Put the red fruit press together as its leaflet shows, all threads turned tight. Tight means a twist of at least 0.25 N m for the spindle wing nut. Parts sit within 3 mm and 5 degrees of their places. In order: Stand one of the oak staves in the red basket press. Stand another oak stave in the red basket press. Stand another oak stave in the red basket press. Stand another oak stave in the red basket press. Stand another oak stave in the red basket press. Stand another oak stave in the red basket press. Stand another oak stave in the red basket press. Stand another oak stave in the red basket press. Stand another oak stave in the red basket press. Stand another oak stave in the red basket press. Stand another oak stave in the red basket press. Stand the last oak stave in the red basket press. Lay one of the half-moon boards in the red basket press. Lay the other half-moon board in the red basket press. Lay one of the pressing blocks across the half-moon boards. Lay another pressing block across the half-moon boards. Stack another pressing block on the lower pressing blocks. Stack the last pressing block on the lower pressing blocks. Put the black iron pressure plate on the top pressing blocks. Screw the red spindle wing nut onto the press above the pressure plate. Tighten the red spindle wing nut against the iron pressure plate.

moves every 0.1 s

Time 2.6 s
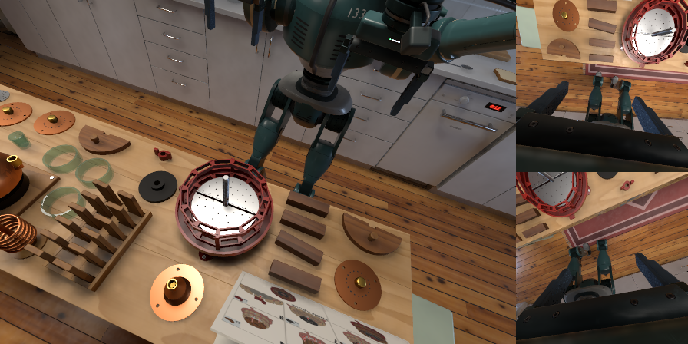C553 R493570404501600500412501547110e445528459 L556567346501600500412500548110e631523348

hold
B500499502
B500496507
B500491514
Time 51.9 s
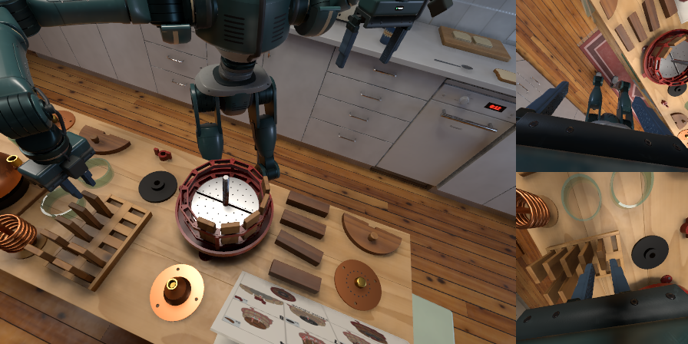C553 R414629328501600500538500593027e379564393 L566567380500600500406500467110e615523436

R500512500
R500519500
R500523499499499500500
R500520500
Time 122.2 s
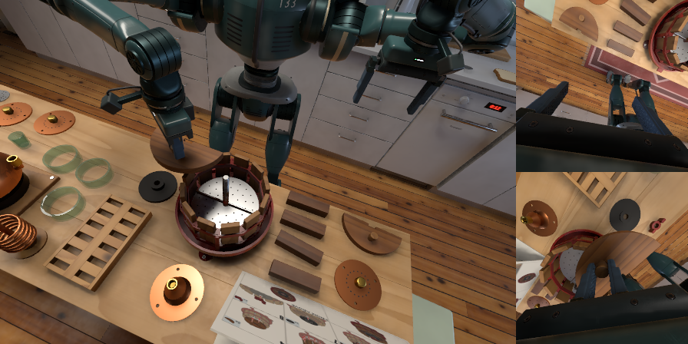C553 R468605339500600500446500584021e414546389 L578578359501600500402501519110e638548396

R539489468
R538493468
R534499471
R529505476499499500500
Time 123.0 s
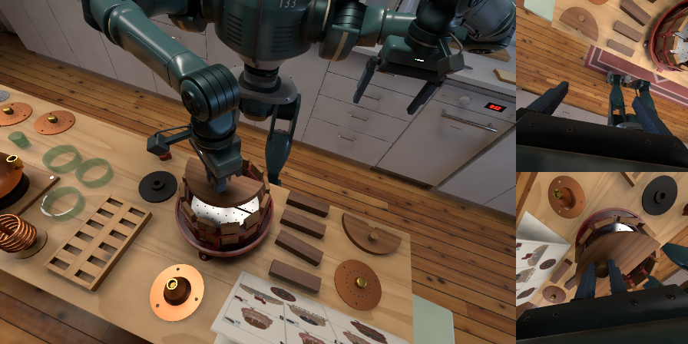C553 R489606320500600500445500583021e440550376 L577578358501600500402501519110e638548396

hold
hold
R499505498500501501500
R498511497500501502500
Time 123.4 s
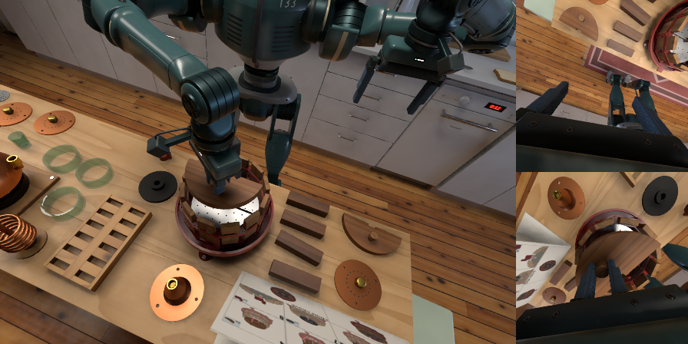C553 R489607320499600500446500584021e440550376 L578578359501600500402500519110e638548396

R499521498
R500528500
R500532500
R500533500
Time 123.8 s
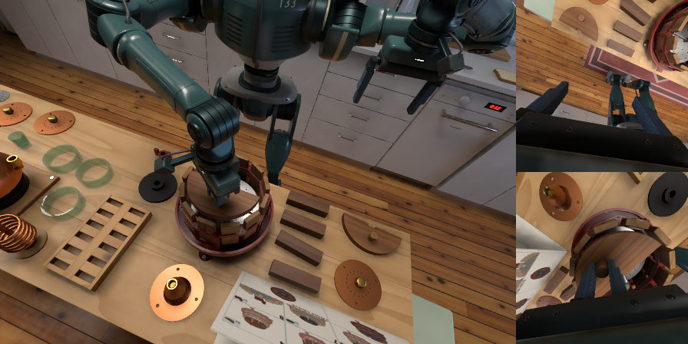C553 R489618320499600500446499584021e440556375 L578578359501600500402500519110e638548396

R500533500
R500533501
R500530500
R500527500
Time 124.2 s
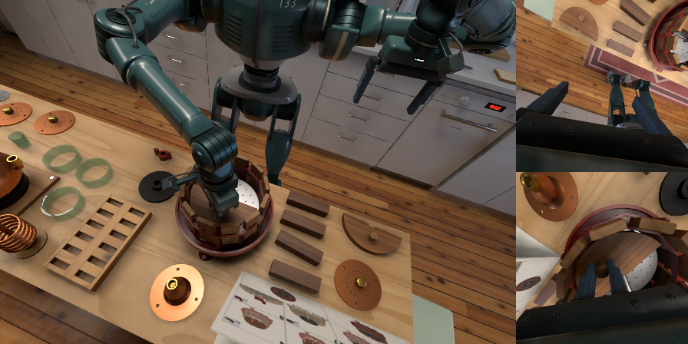C553 R489634320499600500446499584021e441563374 L578578358501600500402500519110e638548396

R500520500
R500514500
R500509500
R501508501
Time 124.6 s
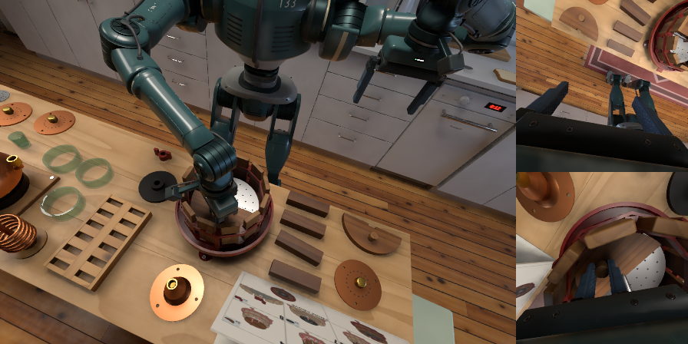C553 R488640320499600500446499584021e442567374 L578578359501600500402500519110e638548396

R501505502
R501502502
hold
R500501501
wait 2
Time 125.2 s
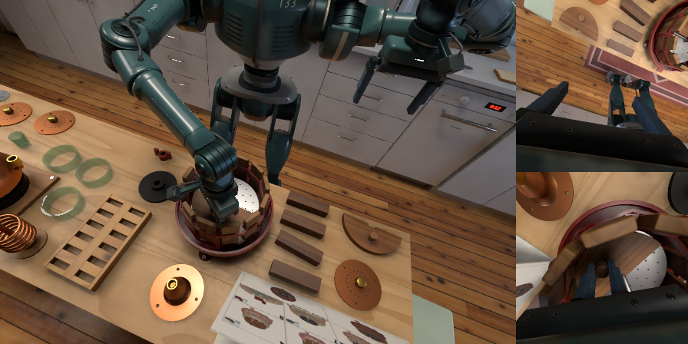C553 R489641320499600500446499584021e442568374 L578578359501600500402500519110e638548396

R500501501500500500513
hold
hold
hold
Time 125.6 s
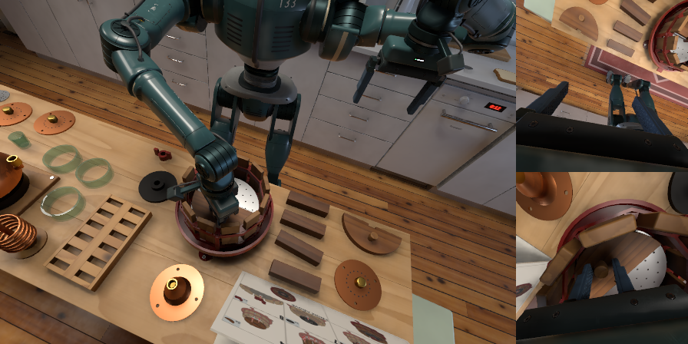C553 R489641320499600500445499584034e442568374 L578578359501600500402500519110e638548396

R500497499 L501503498500500500460
R500490499 L503508495500499500460
R500480500 L506517490500497500460
R500470500e497480501 L509527483500495500460
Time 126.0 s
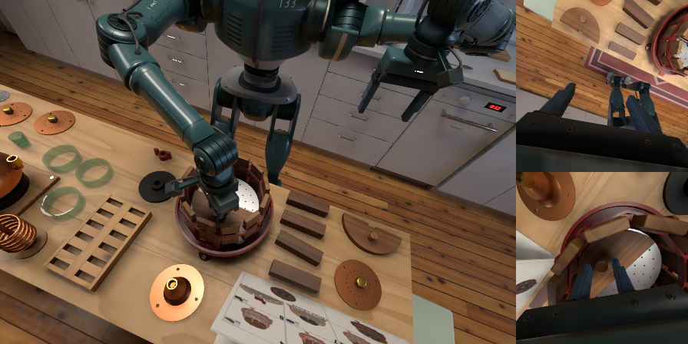C553 R489635320499600500446499584034e441566374 L579584355501600500401500516084e639550396

R495465505 L512536478500494500460
R485466512 L514541475500494500465
R475472521 L514543473499494500500
R468477528 L514543473499493500500
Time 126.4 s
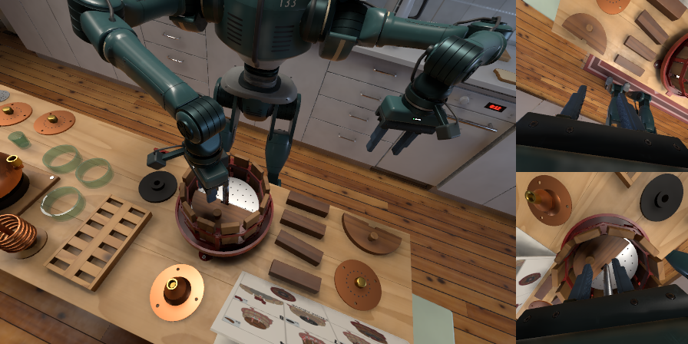C553 R481621327499600499445500584034e432556378 L585602344500600501400500507048e639555396

R464482532 L514543473499493500500
R462484533 L515543473499493500500
R461487534 L515543473499493500500e495500490
R461489534 L514543473499494500500e492500485
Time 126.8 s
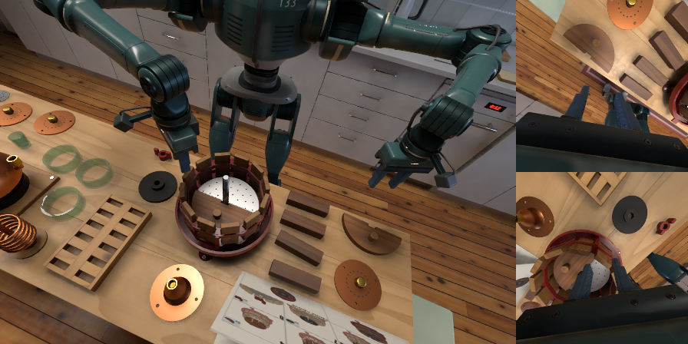C553 R467615340499600499445500584034e412550389 L591619334500600501400500498044e638557392

R460491535 L514542472499494500500
R460491535e464494537 L515543472499493500500
R460492535501500501500 L514542473499493500500
R460493535 L513538475499494500500
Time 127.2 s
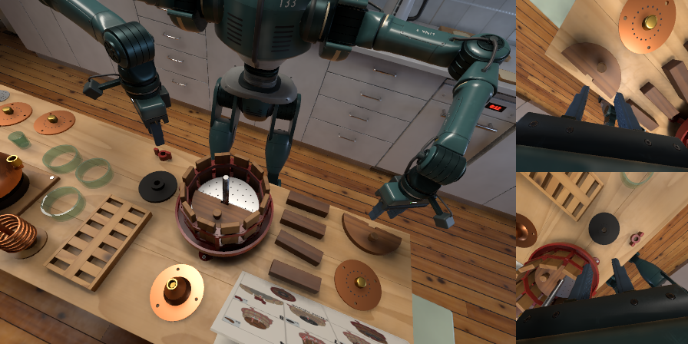C553 R449611358499600499445500584034e396548405 L597639321500600501401500487044e633559384

R460494535 L510531480499495500500
R460494535 L506520486499497500500
R460494536 L503510492499498500500e497509495
R460495536 L501504497
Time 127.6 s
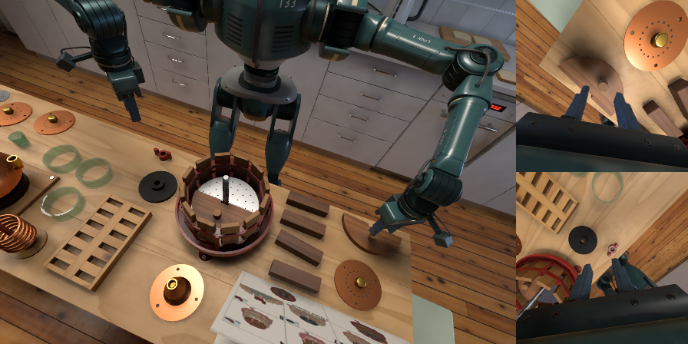C553 R432608374499600499445500584034e384552427 L600647316500600500402500482044e629562379

R461496535 L501501500
R463496532
R470497525
R480498517501501501500
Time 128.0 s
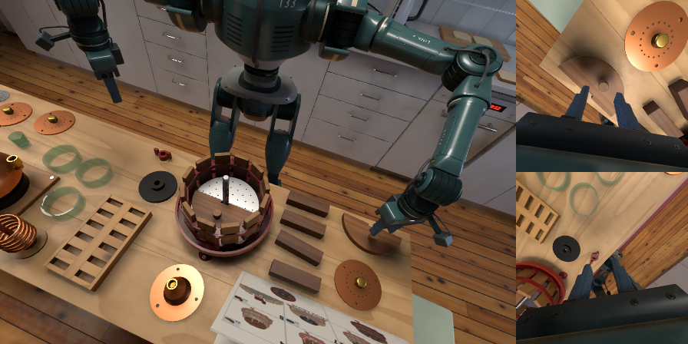C553 R419607386499600499445500584034e380559448 L600647316500600500402500482044e630563379

R489499509
R496500503
hold
hold
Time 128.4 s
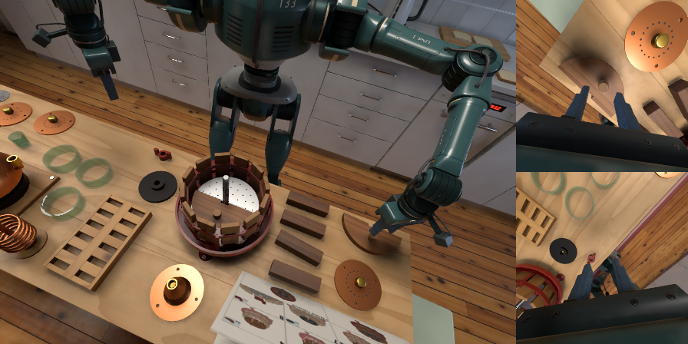C553 R417607388498600500446499584034e380561451 L600647316500600500402500482044e630563379

L499505500
L498512500
L498520500
L499524499
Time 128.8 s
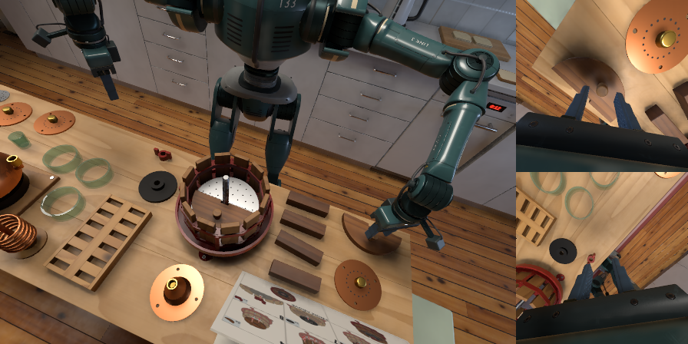C553 R417607388498600500446499584034e380561451 L599654316500600500402500482044e629565377

L500520500
L500513500500501501460
L500507500500501500460
L500503500500500500460
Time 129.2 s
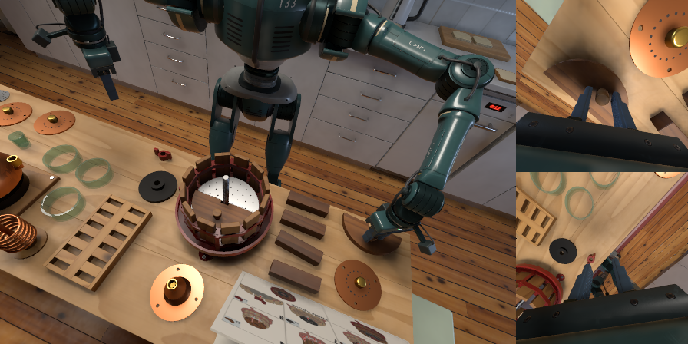C553 R417607388498600500446499584034e380561451 L599659316500600500401500483034e627567376

L500501500500500500467
hold
L500500500
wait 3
L500494500
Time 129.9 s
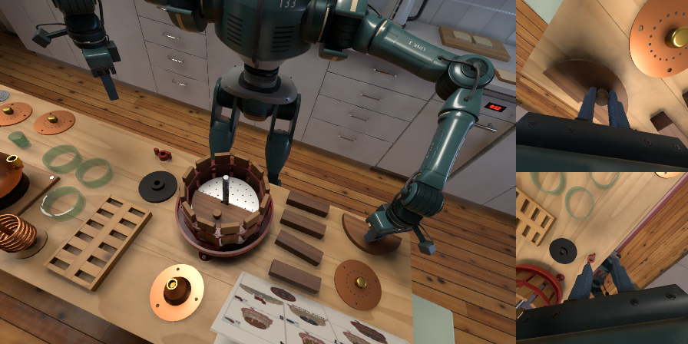C553 R417607388498600500446499584034e380561451 L599659316500600500401500483021e627567376

L499486500500499500500
L496475501500492500500
L491468502500484500500
L482467505500476500500
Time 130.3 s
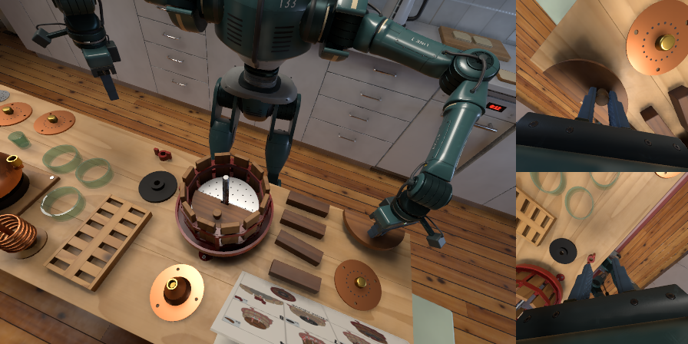C553 R417607388498600500446499584034e380561451 L598651316500600500403500475021e629564378

L473469507500469500500e500487501
L468472508501467501500e496487496
L465475509501467501500e494488494
L464477509500466500500
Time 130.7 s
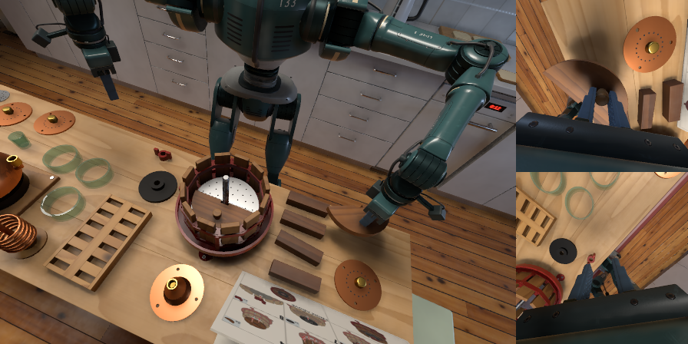C553 R417607388498600500446499584034e380560451 L584637320500600500429500430021e628559377

L464478509500466500500
L463479509500466501500
L463480510501466501500
L462480510501466500500e484486487
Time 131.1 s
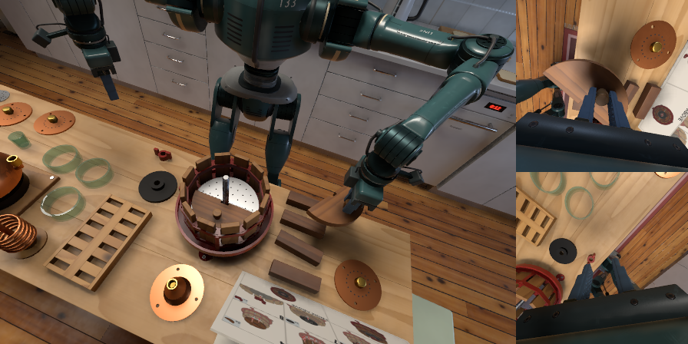C553 R417607388498600500446499584034e380560451 L570629324500600499467499406021e623555373

L462481510500466500500e483486487
L462482510500466500500e480486486
L462482510500466501500e478486486
L461483510500466501500
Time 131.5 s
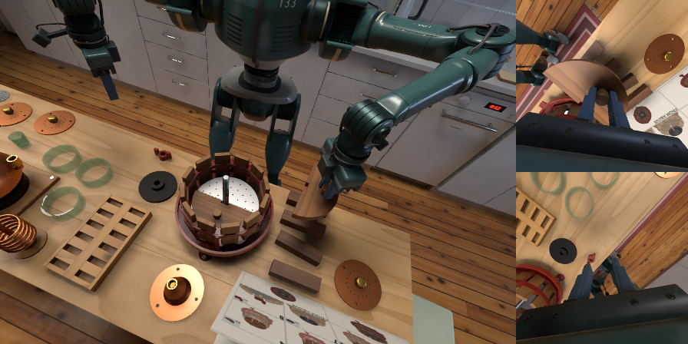C553 R417607388498600500446499584034e380560451 L551620329500600500523500403021e615548367

L461483510500465501500
L461483510500466500500
L461484510500466500500
L460484510500466501500e469483490
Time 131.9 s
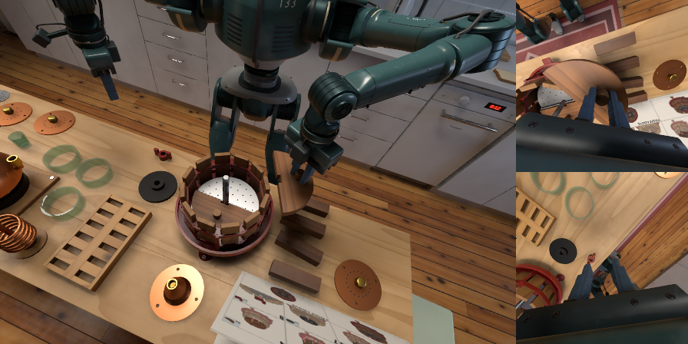C553 R417607388498600500446499584034e380560451 L534613334500600499568499427021e603542362

L460485510500466501500e467482492
L460486510500466500500
L460487511500466501500
L460488511500466501500
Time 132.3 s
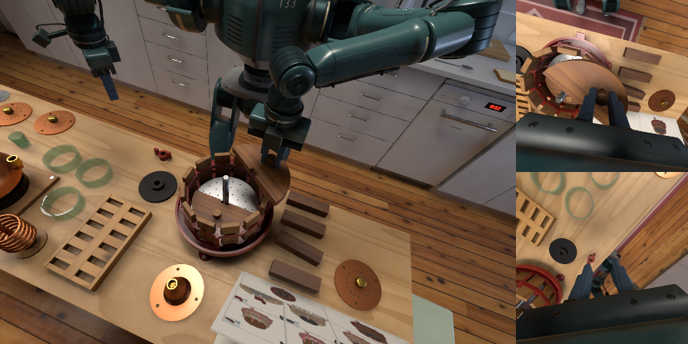C553 R417607388498600500446499584034e380561451 L517607339500600499595499470021e588535359

L460489510500466501500
L462493510500469500500
L467497509500473500500
L479503506500481500500
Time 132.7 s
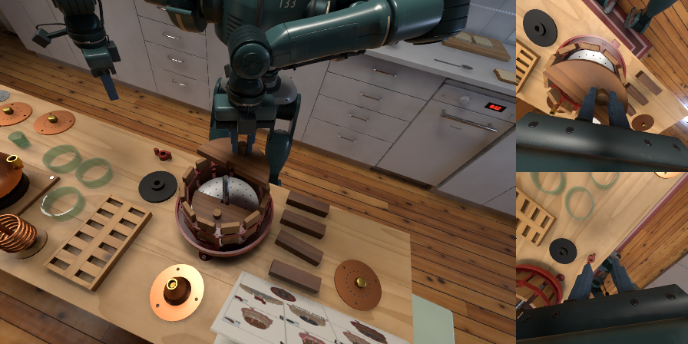C553 R417607388498600500446499584034e380561451 L501604344501600499599499517021e572531358

L490506502500490501500
L497505500500496501500
hold
hold
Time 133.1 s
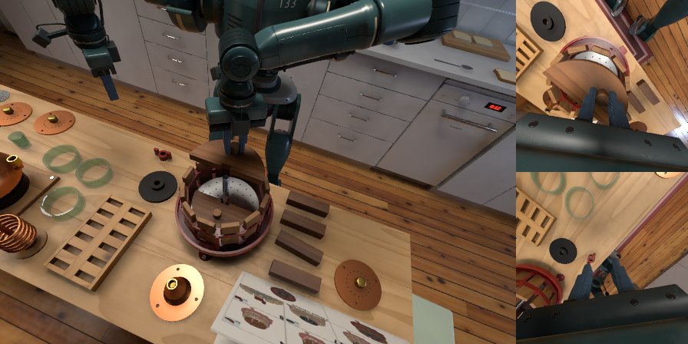C553 R417607388498600500446499584034e380561451 L498606344500600499597500526021e570531358

hold
L502503502500499500500
L503507503
L503517502
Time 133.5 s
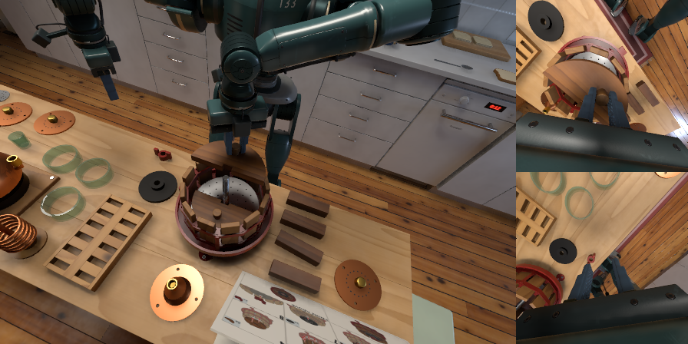C553 R417607388498600500446499584034e380561451 L499608345500600499596500527021e570532358

L501526500499500500500e495507496
L500533500
L500535500
L500536500
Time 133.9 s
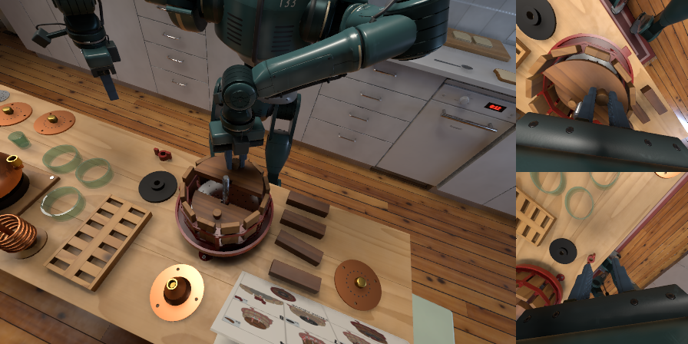C553 R417607388498600500446499584034e380560451 L499621345500600499596500527021e568537356

L500535500
L500533500
L500530500
L500523500
